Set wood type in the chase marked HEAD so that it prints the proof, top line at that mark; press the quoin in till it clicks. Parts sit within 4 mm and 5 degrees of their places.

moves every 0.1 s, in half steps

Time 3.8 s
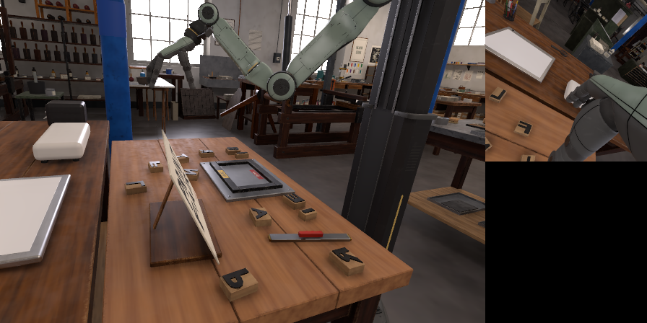C520 R441528505500600500404500473115t519487648i527625649m505626650r484626645e537523511

hold
Rm500498500
Ri497500500m500477498r500488501
Ri495500500m501448482r500451492
Ri493500499m502437455r502430465
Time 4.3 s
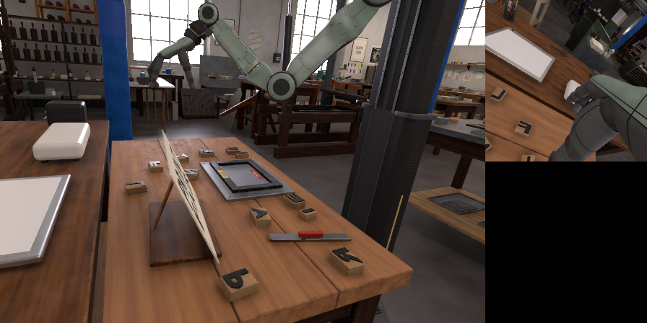C520 R441528505500600500404500472105t519487648i524625649m505597645r484605646e537523511

Rm502455450r503442438
Rm502481466r503474446
Rm501496487
Rm500499493r500500492
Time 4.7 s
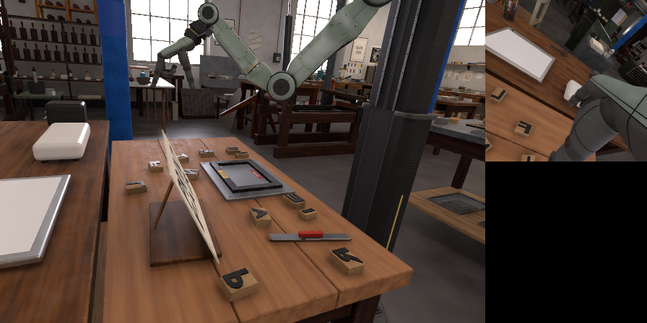C520 R441528505500600500404500473081t520487647i520621650m508553595r486548582e537523510

Ri500501500m500500494
R512502498502494502500t500503501i500497500
R532508493503486505500t500507501i500493500
R557514487503476509500t500510501i500491500
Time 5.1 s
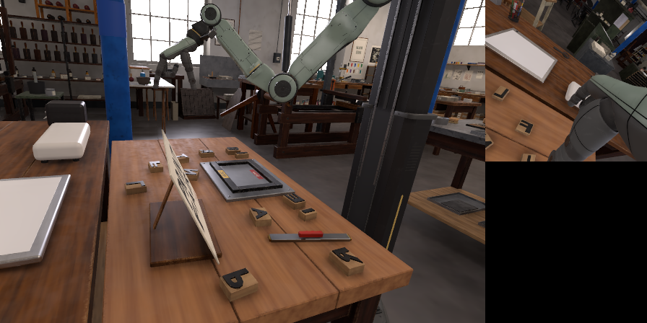C520 R443529504499600501405499469078t520489648i520618650m508553590r486548580e539525510

R584520481504464513500t500511500i500491500
R601524480506456515500t500510500i500490500
R605526478506454515500t500510500i500490500
R605528477502454514500t500510500i500495500
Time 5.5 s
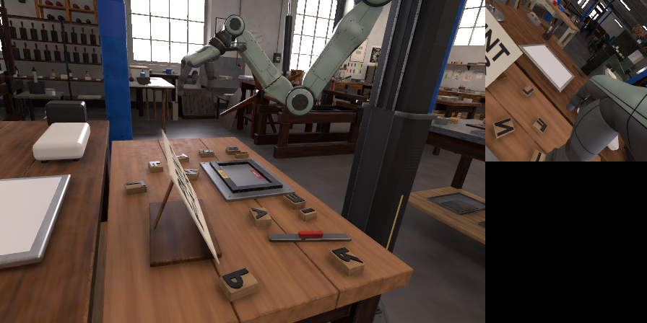C520 R464534499485599503420490440055t520504649i520604650m508553590r486548580e557536510

R605528478499454516500t500510500i500495500
R604528480499454516500t500504500
R606528481497454516500t500503500
R606528481495454515500t500504500i500495500m500500499r500500499
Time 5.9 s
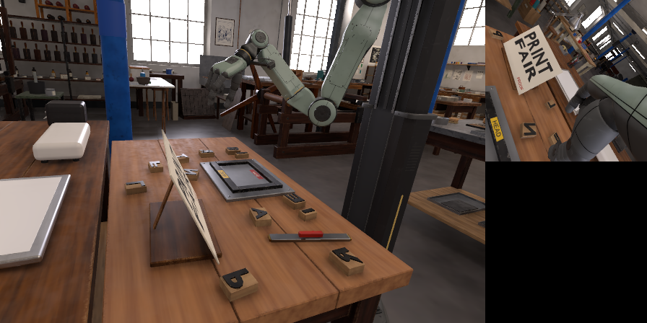C520 R483539495473596497444482419045t520512649i520599650m508553590r486548580e579543509

R604530480494454513500t500501500i499500500m500499500
R602530480492456513500m500500501
R600528482492458513500i500502500m500500501
R583522485492464509500
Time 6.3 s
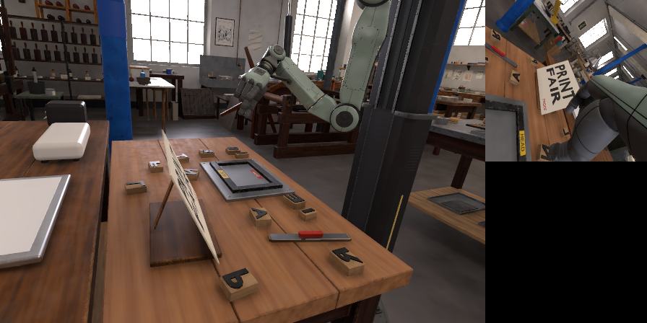C520 R509545489464591481480472406043t520514649i519599650m508552590r486548579e599545504

R560518490493474505500
R534512493495484503500
hold
R500502500500498498500
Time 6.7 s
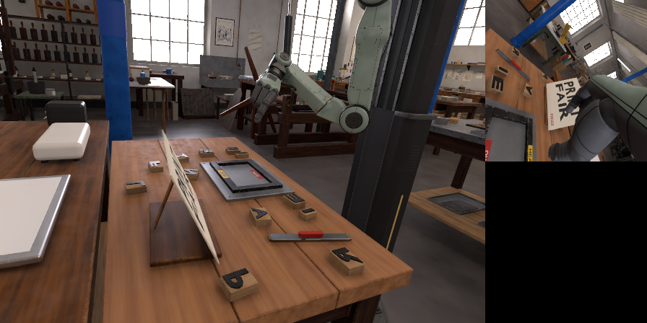C520 R517548487463589473494469405043t520513649i520599650m508552590r486548579e605545502

hold
hold
R496502510504502499500
R491508521511506498500
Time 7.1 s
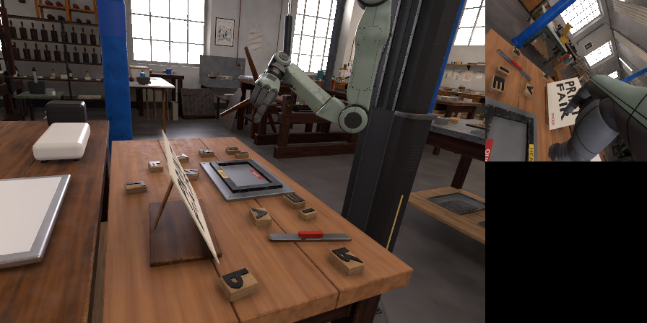C520 R517548488464590475493470405043t520513649i520599650m508552590r486548579e604545502

R481516540519514497500
R470526558529520497500
R464530569533524495500
R462532575535526494500
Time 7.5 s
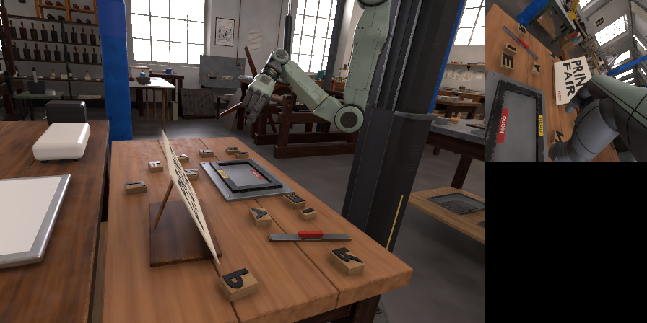C520 R512553498464593493482486403043t520513649i520599650m508552590r486548579e600545504

R460532574538528492500
R460532573536526490500
R468526560530522491500
R477518543521516493500
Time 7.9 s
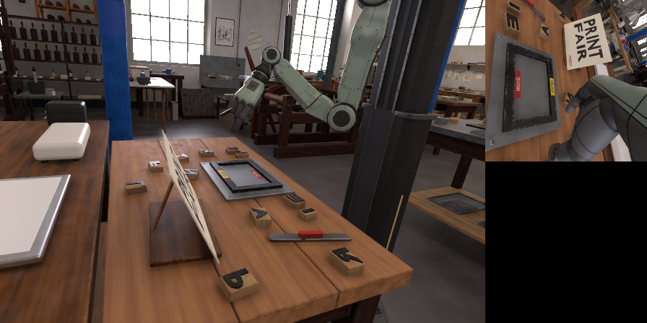C520 R504560517474593526462515409043t520513649i520599650m508552590r486548579e594545506

R488510524513508496500
R494502509
R500498502502502500500
R500500500
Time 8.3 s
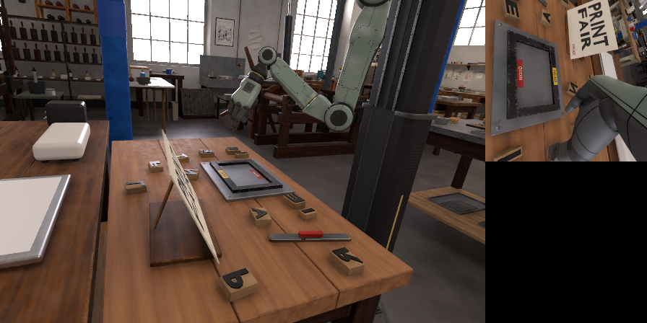C520 R502561521477592532459521411043t520513649i520599650m508552590r486548579e592545507

hold
R494502499500506500500t500504500i500496500
R484506497498514502500t500503500i500497500m500500499
R470512495495528503500t500510499i501491499m500500497r500501498
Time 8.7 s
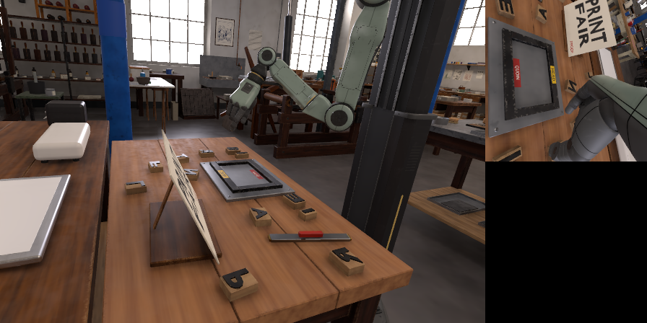C520 R500562521479592533454520414039t520516649i520596650m508552590r486548579e592545506

R457518491495542503500t500502500i500498500m500500499r500500501
R449520490495550503500t500505500i500495500r500500501
R445522491497554506500t499498500i499502500m500500502
R445522491497554508500t500498500
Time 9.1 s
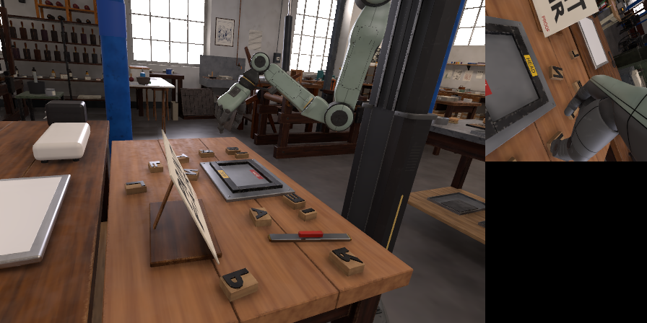C520 R490567520490593536425517436032t519521649i520591650m508552589r487548580e591545506

R445522491496554510500i500503500
R445522491498554510500
R443522491498554510500
R443522491499556508500
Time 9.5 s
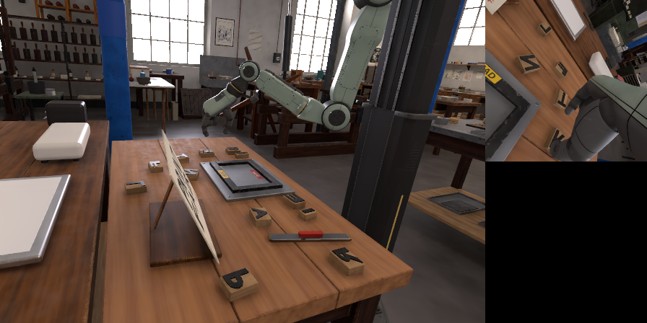C520 R478572518500593536405511471036t520518649i520594650m508552590r487548580e586544505

R443522491499556508500
R445524491500554510500
R445524491502554511500
R445522491503554509500
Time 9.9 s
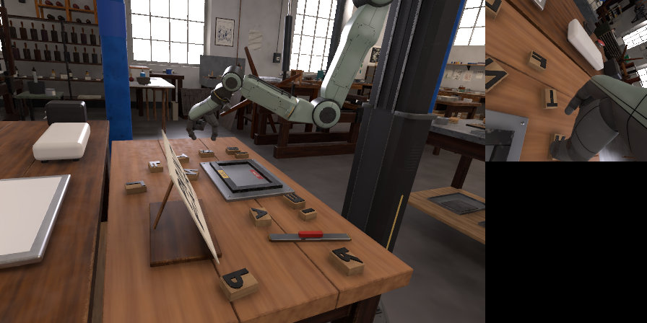C520 R466577516510594534401505513036t520518649i520594650m508552590r487548580e574542502

R443520491503554509500
R445522491503554507500
R448520494505550507500
R454518495505546505500
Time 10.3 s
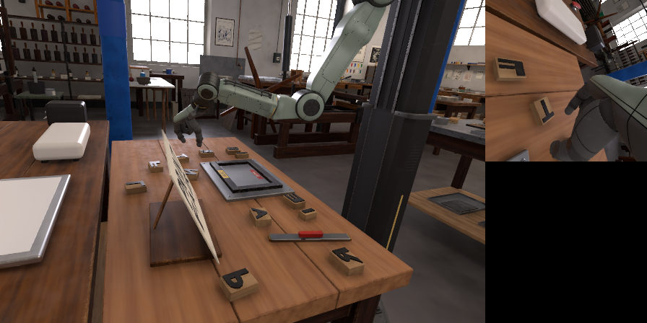C520 R455582514518593531415500552036t520518649i520594650m508552590r487548580e557536497

R459516493503540505500
R462514494503536505500
R466512497503532505500
R472510496503526505500
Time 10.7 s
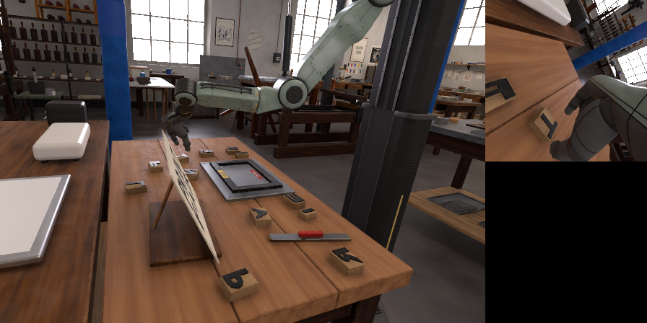C520 R446585513524593527433496574036t520518649i520594650m508552590r487548580e540525493

R482506497502518502500
R494502499
R500500500
hold
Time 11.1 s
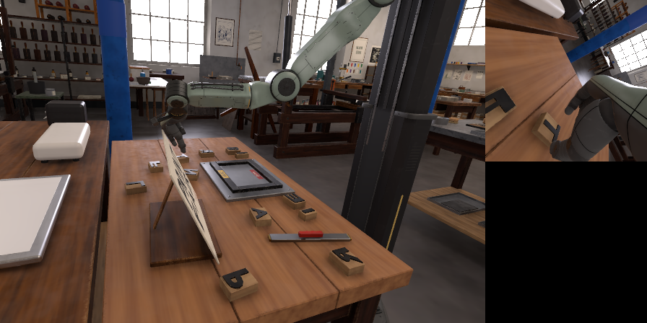C520 R444586513526593526439495579036t520518649i520594650m508552590r487548580e535521492

hold
R500512502
R501526506
R500532510
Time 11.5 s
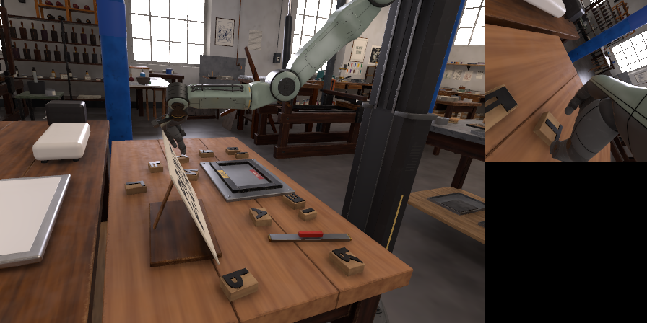C520 R444588513526593526439495579036t520518649i520594650m508552590r487548580e535521492

R500534512
R502530511
R505526507t500502500i500499500
R505518505t500506500i500495500
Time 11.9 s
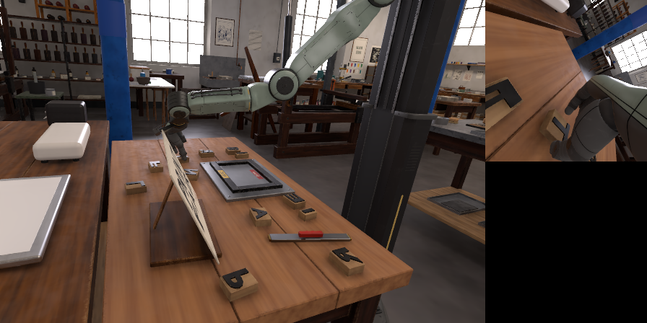C520 R444595516526593526439495579036t520518649i520594650m508552590r487548580e534520493

R504510503
R502504502t500504500i500495500
Rt500504500i500496500
R500500500i500496500
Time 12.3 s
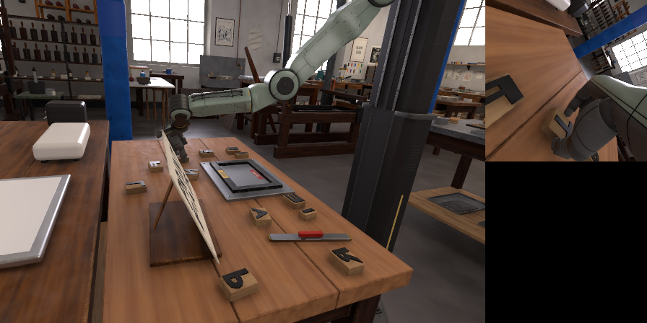C520 R445597516525593526439495579027t520524649i520588650m508552590r487548580e534521493

Rt500504500i500496500
Rm500500499
Rt501510498i501489498m500500497r500500497
R500496500t501517496i502482496m500500496r500500496
R502482498500498500500t501518496i502482496m500500496
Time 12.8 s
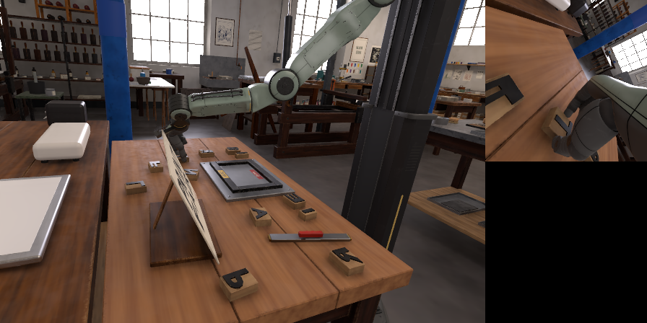C520 R445597516525593526439495579024t520526649i520586650m508552587r487548577e534521493

R505466497500496500500t501519496i502481496m500500496r500500497
R509458491500486500500m500500496r500500497
R516456488500478500500i503481496m500500496r500500497
R521456485500474500500m500500496r500501497
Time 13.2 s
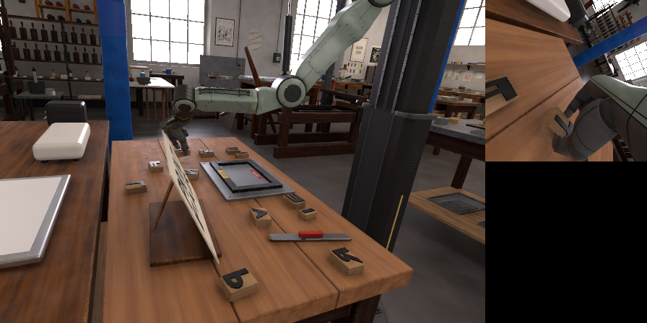C520 R447588514522593528432495573023t520527649i520586650m508553582r487548573e543527494

R525464482500468500500m500500496r500501497
R532476477500460500500
R537484472502454498500m500501497r500501497
R542490468500448498500
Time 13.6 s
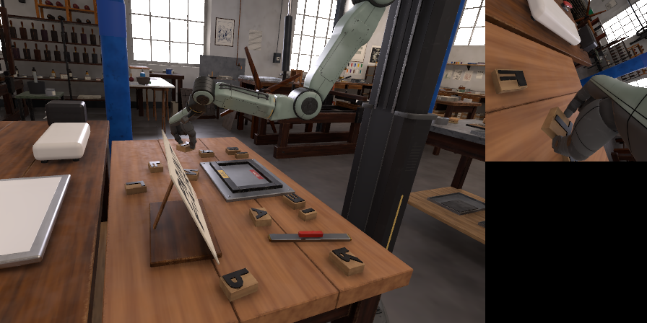C520 R453582509513593534413495550024t520527649i520586650m508553577r486550570e558536495

R544496469500444500500
R546500469500444500500r500502498
R546500469498444500500
R546502467498444500500
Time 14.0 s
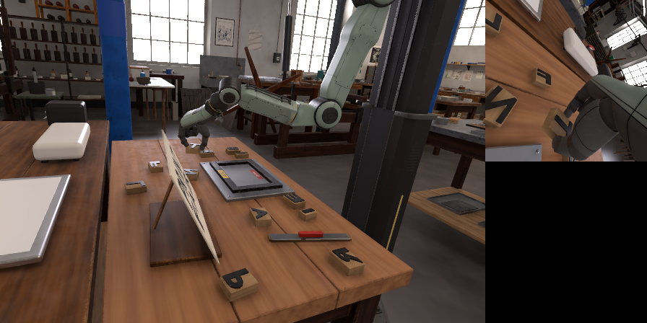C520 R462581502498593536401495509024t520527649i520586650m508554576r486552567e577543499

R546502467498444500500
R546502467498444500500
R548504467500444500500
R548506467500444500500
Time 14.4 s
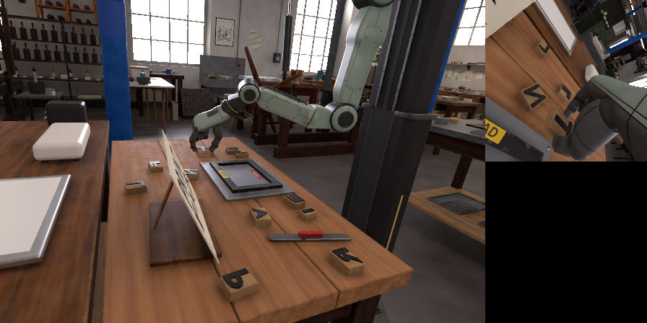C520 R472581495483593533406495466024t520527649i520586650m508554576r486552567e592545503

R548506465498444498500
R548504465498444498500
R548504467498442500500
R548506467498442498500
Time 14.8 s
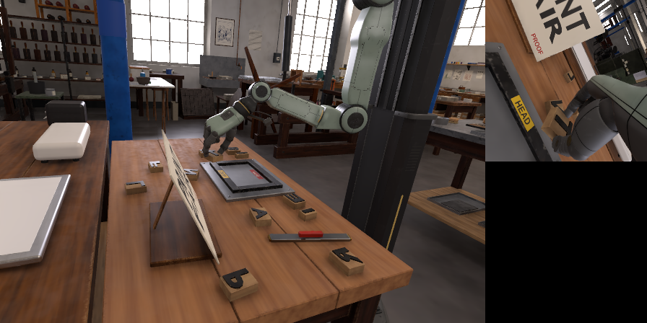C520 R482582486470593523430495429024t520527649i520586650m508554576r486552567e602545504

R548506467498444498500
R546506467498444498500
R546508467498444498500
R546508467498444498500
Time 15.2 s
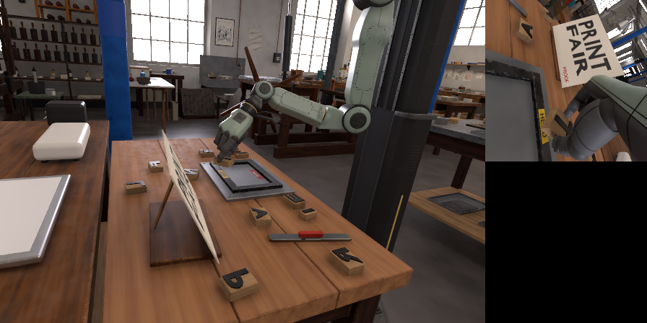C520 R492583478463593508466495406024t520527649i520586650m508554576r486552567e604545504

R548508467499444496500
R546506467499442496500
R544506467498442498500
R544506467500446498500
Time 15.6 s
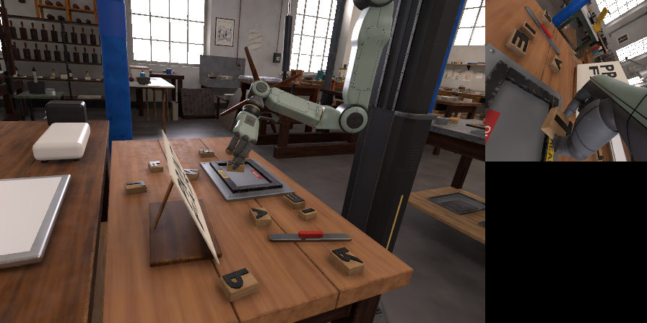C520 R503584470463593492509495401024t520527649i520586650m508554576r486552567e601545504

R539506470501450496500
R530504478499462496500
R518502487499476496500
R509502493500488498500
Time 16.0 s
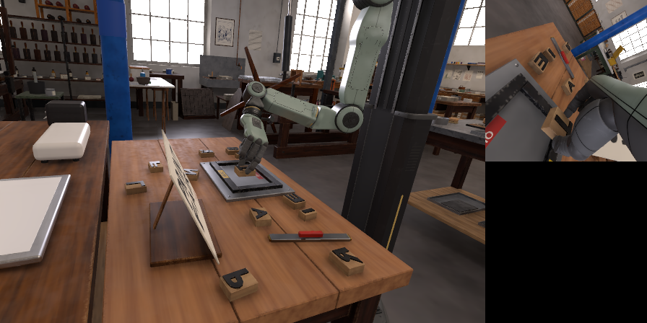C520 R509585465467593483535495407024t520527649i520586650m508554576r486552567e597545504

hold
hold
hold
R500516498500500498500
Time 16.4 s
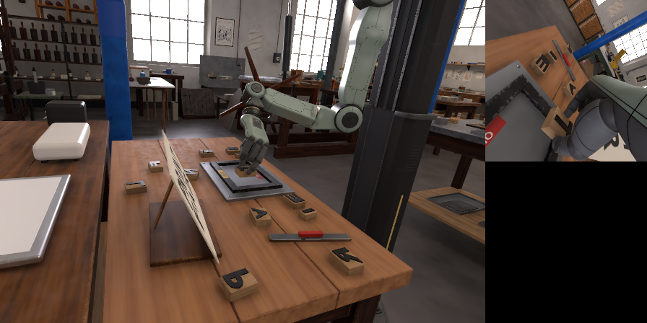C520 R510585464468593482538495408024t520527649i520586650m508554576r486552567e596545504

R500530498
R500532498500500498500
R500530498
R498524498
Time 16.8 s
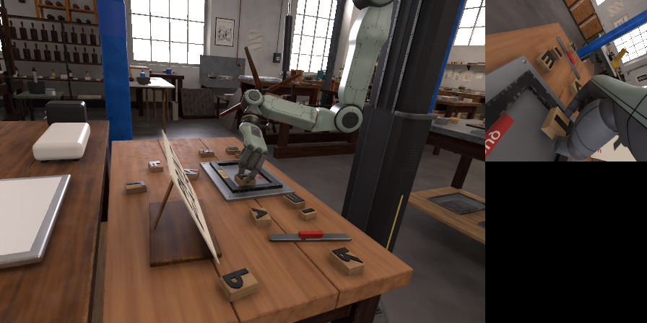C520 R510592464470594482538495408024t520527649i520586650m508554576r486552567e597545504

R498516498t501515497i502486497
R498510498t500505499i500495499
R500506498t500499500i500501500
hold
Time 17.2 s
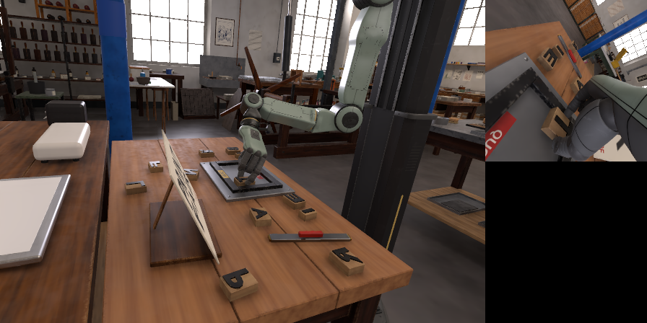C520 R510594463470594482538495408026t519525649i519586650m508554576r486552567e596545504

Ri500501500
Rt501500500i500501500
Rt500498500i500504500
Rt500497500i501505501
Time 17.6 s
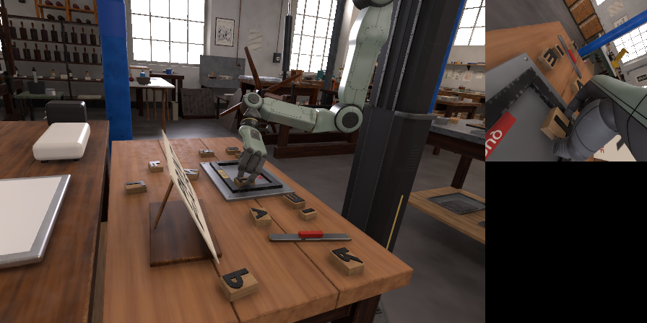C520 R510594463470593482538494408029t520523649i519588650m508554576r486552567e596545504

hold
R500500500502500500500t500499500i501504501
R500490500i500503500
R502478498
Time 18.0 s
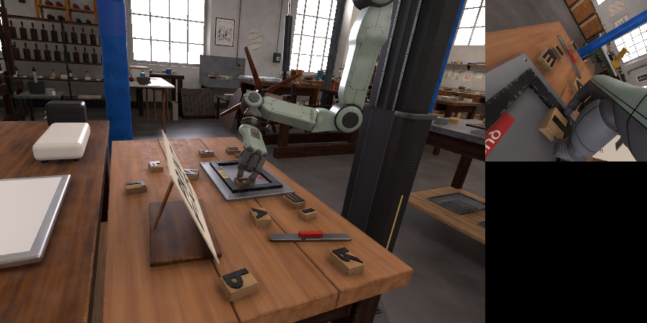C520 R510592463469594482538495408032t520521649i520592650m508554576r486552567e596545504

R500466500i500499500m500499505r500498505
R498462502500504498500t500498500i500501500m500498508r500497508
R485470506501518492500t500494500i500504500m500498509r500497508
R468480509504534486500t500491500i500508500m500500507r500499506
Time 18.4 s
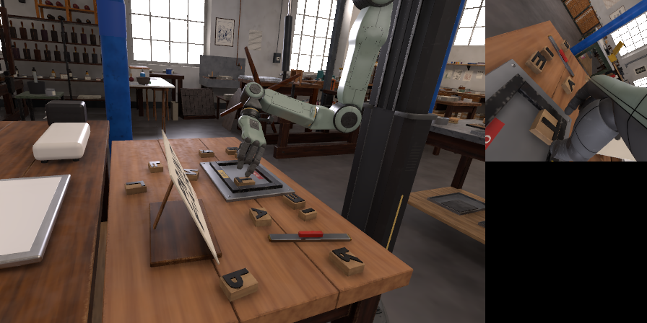C520 R508585464472595486529495404036t520518649i520595650m508551585r487549575e595545503

R458490511505546483500m500501505r500500505
R455496513503552480500m500501503r500500503
R453500517501554480500r500500502
R450500518499554480500m500500501
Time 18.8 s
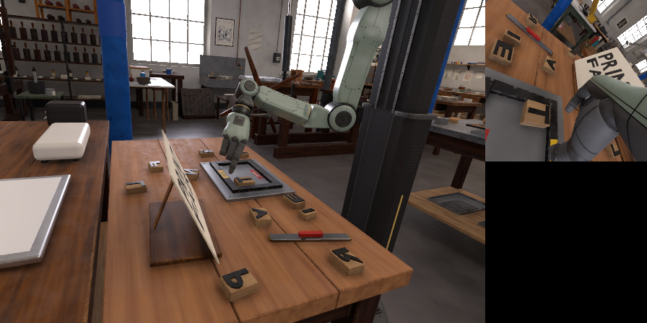C520 R498585468484599497489495401045t520512649i520600650m508552589r487549579e590545503

R452502519495554479500
R453502517493554479500
R454502519493554481500
R452500521491554482500
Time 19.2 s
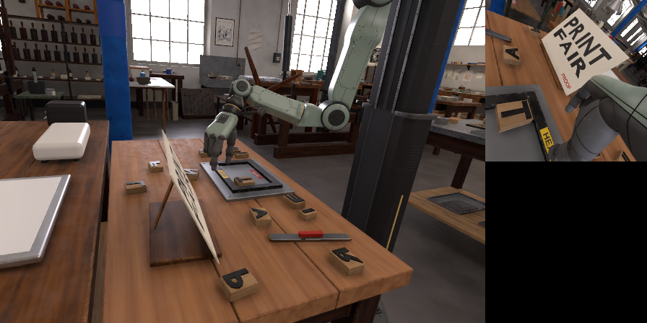C520 R488585472499600495449495414045t520512649i520600650m508552589r487549579e585544504

R454502521488554484500
R454502521486554486500
R454502521484554487500
R456502521484554487500
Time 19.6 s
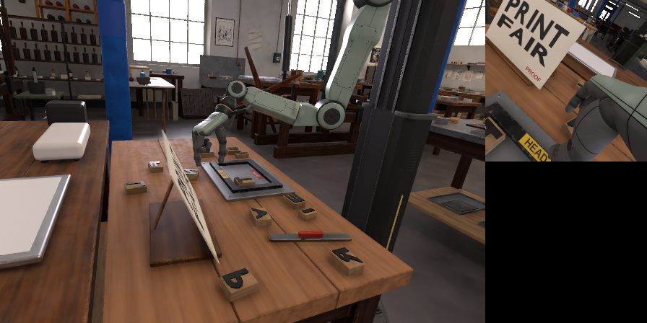C520 R478586476507598482418495443045t520512649i520600650m508552589r487549580e581544504

R458504522484554489500
R458504522481554493500
R460504522481554495500
R464504521482550497500
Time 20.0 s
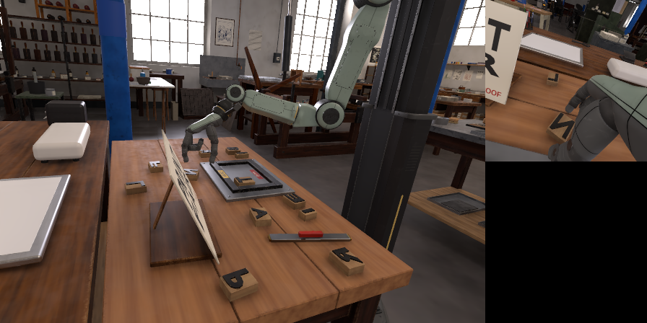C520 R468586481502594465402495482045t520512649i520600650m508552589r487549580e581544505

R473504516486540500500
R482504509490526500500
R491502505496514501500
hold
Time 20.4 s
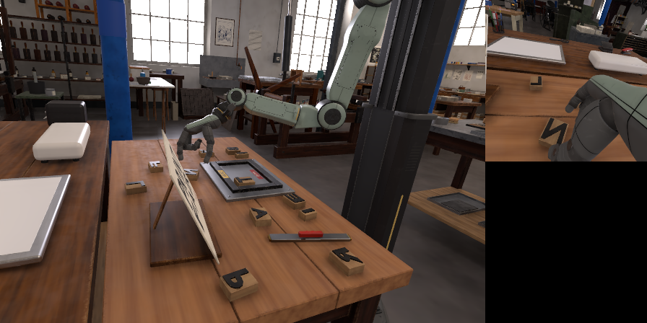C520 R464586483496591459400495499045t520512649i520600650m508552589r487549580e583544505

R500500498500500500500
hold
R500502500
R496512497
R493524493
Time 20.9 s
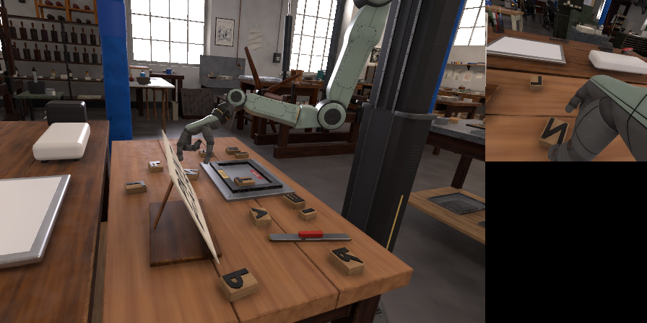C520 R464588482496591459400495499045t520512649i520600650m508552589r487549580e582544505

R491530491
R491534492
R495532491
R500526490t500502500i500499500
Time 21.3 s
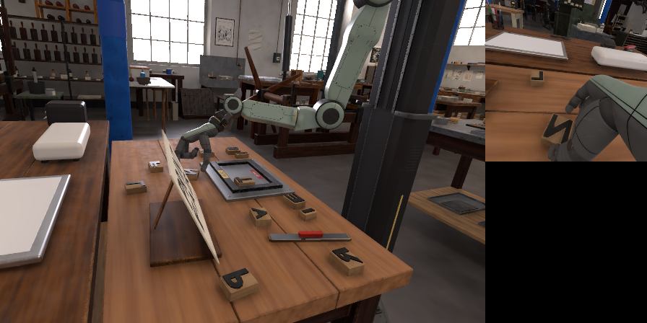C520 R462595480496591459400495499045t520512649i520600650m508552589r487549580e581544505

R499516492t500505500i500496500
R501510496t500505500
Rt500505500i500496500
R500502500t500504500i500495500
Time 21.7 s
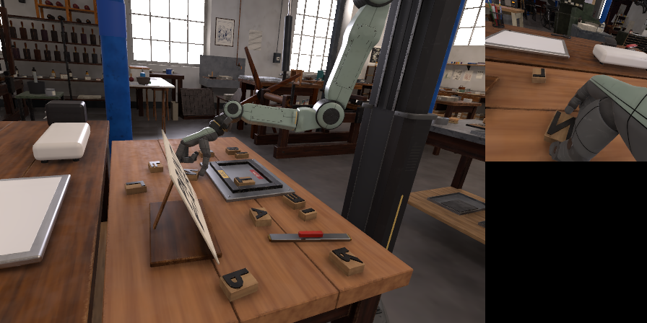C520 R462597479496591459400495499038t520517649i520596650m508552589r487549580e581544504

Rt500504500
Rt500504500i500495500
Ri500496499
Rt501511498i501489498m500500497r500500497
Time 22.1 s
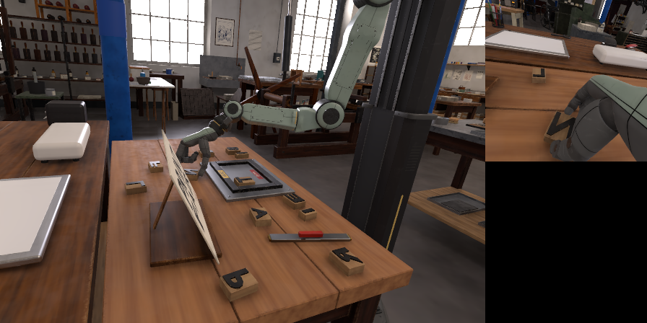C520 R462597479496591459400495499034t520519649i520592650m508552589r487549579e581544504

R500496500t501518497i502482497m500500496
R500482500t501519497i502482497r500500496
R504464499500498500500t501520497i502480497m500500496r500500497
R518442499500494500500m500500496r500500497
